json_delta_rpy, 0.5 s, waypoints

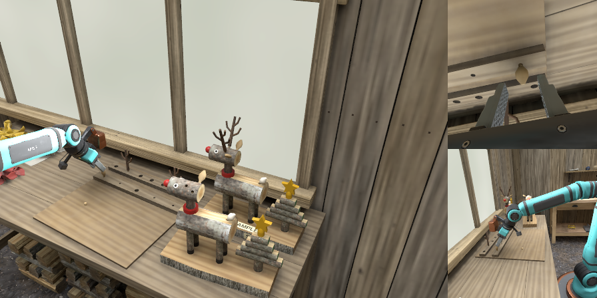R 634 142 89, 50 1 -87, -4 100 0, 42. Base. Camera -168 -979 930, 73 47 -50, 55 -84 1

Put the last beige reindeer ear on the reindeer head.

{"arm": {"position": {"x": 20.7, "y": 0.2, "z": -37.0}}, "base": {"forward": 0.0, "left": 0.1, "turn_left": 0.0}}
